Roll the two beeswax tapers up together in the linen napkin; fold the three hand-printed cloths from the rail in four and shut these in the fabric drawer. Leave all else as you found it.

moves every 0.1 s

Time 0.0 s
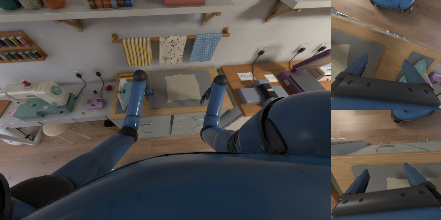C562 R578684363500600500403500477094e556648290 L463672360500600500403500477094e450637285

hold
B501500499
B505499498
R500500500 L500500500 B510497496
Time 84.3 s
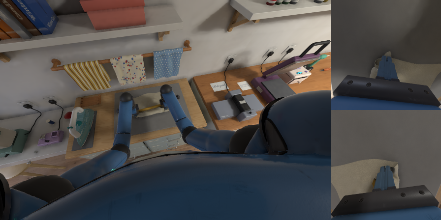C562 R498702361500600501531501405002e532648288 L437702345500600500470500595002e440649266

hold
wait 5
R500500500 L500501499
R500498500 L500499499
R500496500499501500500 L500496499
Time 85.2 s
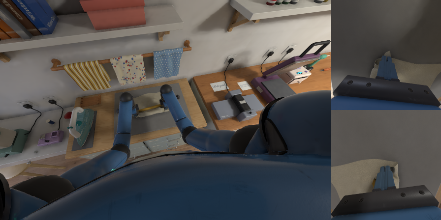C562 R498702361500600501531501405002e532648288 L437702345500600500470500595002e440649265

R500494500 L501494499
R500494500 L501494499
R500494500 L500494499
R500494500 L500494499
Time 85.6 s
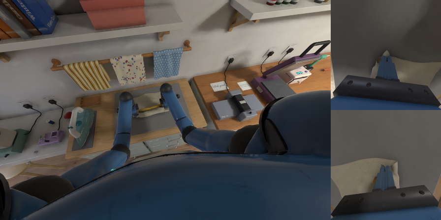C562 R498699361500600500530500405002e531648289 L438699344500600500470500595002e440649265

R500494500 L500494500
R500494500 L500494499
R500494500 L500494499
R500495500 L500495499
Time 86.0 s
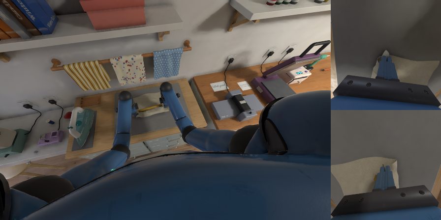C562 R498696361500600500530500405002e531648289 L438697344500600500470500595002e440649265

R500495500 L501494500500500501500
R500494500 L501494500
R500494501 L500494499
R500495501 L499494499
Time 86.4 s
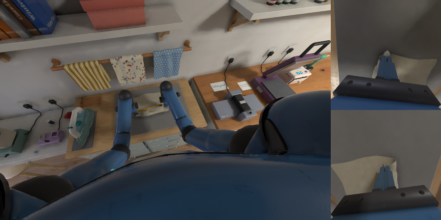C562 R498694361500600500530500405002e531647290 L438694344499600500470500595002e441649265

R501495501 L500495499
R501494501 L500495499
R500494501 L500494499
R500495501 L500494500
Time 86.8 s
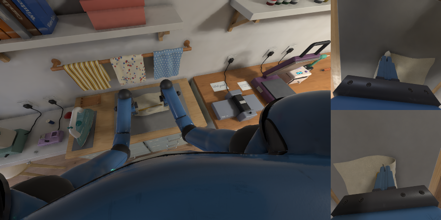C562 R498692362500600500530500405002e531647290 L438692344499600500470500595002e441649265

R500496501 L500495500
R500497501
L500499499
R500499500
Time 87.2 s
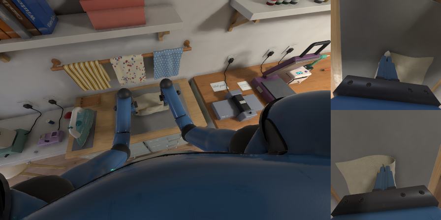C562 R498690362500600500530500405002e531647291 L438691344499600500470500595002e441648266

hold
hold
hold
hold
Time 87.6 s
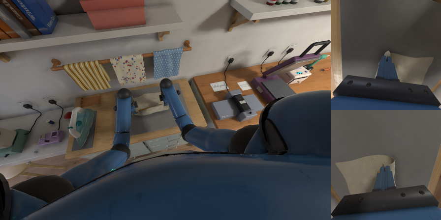C562 R498690362500600500530500405002e531647291 L438691344499600500470500595002e441648266

hold
hold
hold
hold
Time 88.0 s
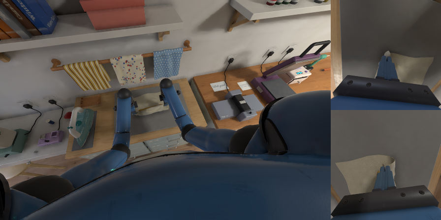C562 R498690362500600500530500405002e531647291 L438691344499600500470500595002e441648266

hold
hold
hold
hold
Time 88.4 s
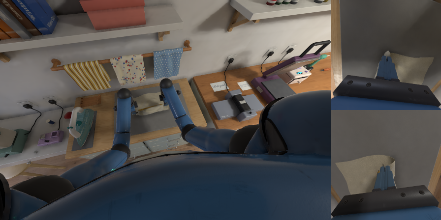C562 R498690362500600500530500405002e531647291 L438691344499600500470500595002e441648266

hold
hold
L500499501
R499500502 L499499503
R498500505 L498500504
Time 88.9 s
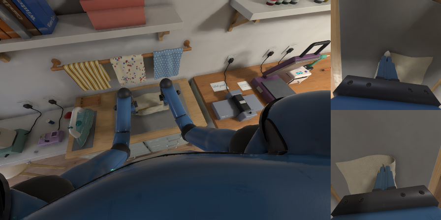C562 R497690363500600500530500405002e531647291 L437690345499600500470500595002e440648266

R498499506 L498500505
R499500505500499500500 L499500505500499499500
R499500505 L499500505
R499500505 L499500505
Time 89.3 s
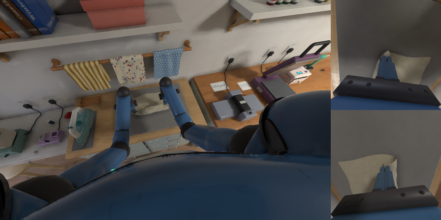C562 R497690365500600500531500405002e530645293 L437691346500600499469501595002e440647268

R499500505 L499500505
R499500505 L499500505
R498500505 L499500505
R498502504 L499502504
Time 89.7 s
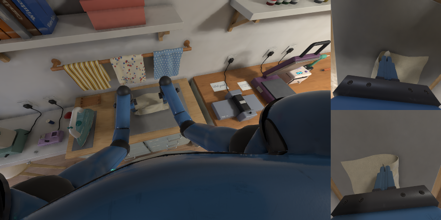C562 R496691368500600500531500405002e529644296 L436691349500600500469500595002e440646270

R499503504 L499503504
R499503504 L499503504
R499504504 L499503503
R499504503 L500504502
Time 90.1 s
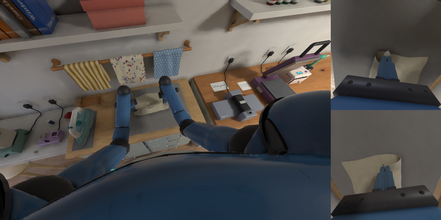C562 R496692369500600500531500405002e528643297 L436692350500600500469501595002e440646272

R499504502 L500504502
R499504502 L500504502
R499504502 L499504502
R500503501
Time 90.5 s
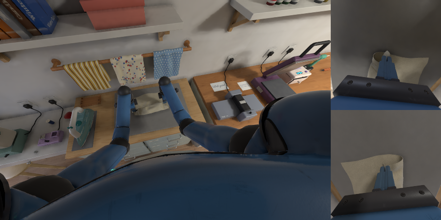C562 R495695370500600500531500405002e528643298 L436695352500600500469500595002e440645272

L500500501
L500500500
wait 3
R500500500500500500534 L501499500500500500534
R500499501
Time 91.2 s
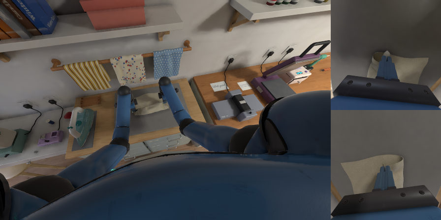C562 R496695370500600500531500405002e528643298 L436695352500600500469500595002e440645273

hold
R500498501 L500499501501501500500
hold
L500499500
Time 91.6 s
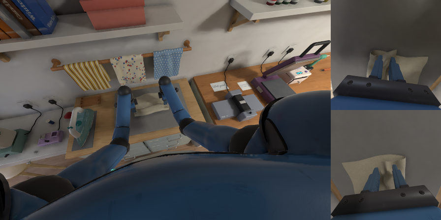C562 R495694371500600500531500405036e528643298 L436694352500600500470500595028e440645272

hold
hold
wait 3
R499494501 L499494501
R499488503 L499488503
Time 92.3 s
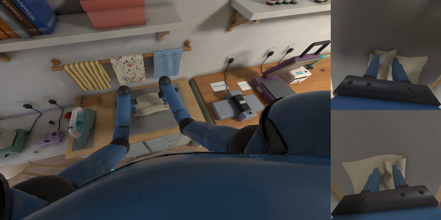C562 R495693371500600500531500405036e528642299 L436693352500600500470500595036e439645273

R498486506 L499486506
R497488508 L498488509499499500500
R495492511 L499492513
R492496515 L501495518
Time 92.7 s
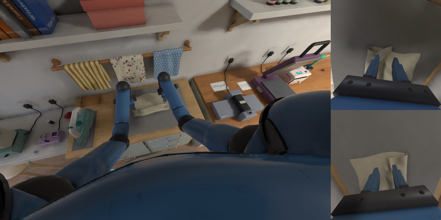C562 R494688375500600500531500405036e526640303 L435688356500600500469500595036e439642278

R489498518 L503497523
R488498519 L504498525
R490498516 L504499520
R493499510 L502499512
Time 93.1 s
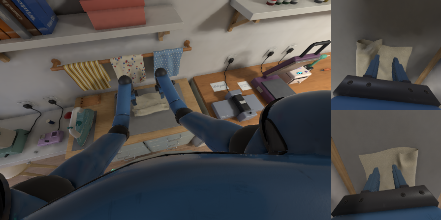C562 R489688383500600500531500405036e522633310 L437688366500600499469501595036e440636287

R497499504 L501499505
R499499501500500500500
hold
hold
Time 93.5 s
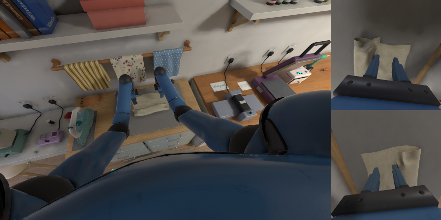C562 R488687384500600499531499405036e521632312 L437687368500600500469500595036e440635288

L500501500
R500505500e500505500 L500505500e500505500
R500513500e500513500 L500513500e500513500
R500518499e500519500 L500518500e500519500
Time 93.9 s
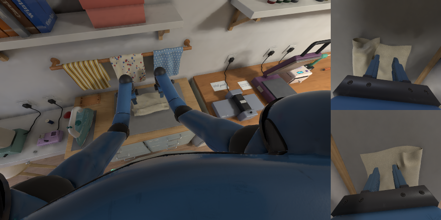C562 R488688384500600500531500405036e521632312 L437688368500600500469500595036e440635288

R500518500e500520500 L500518500e500520500
R500513500e500515500 L500513500e500515500
R500505500
hold
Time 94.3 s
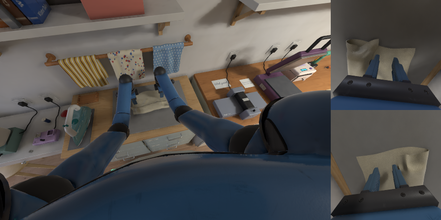C562 R488687384500600499531499405036e521632311 L437687367500600500469500595036e440635288

hold
hold
hold
R498500504500500500495 L500501505500500501495
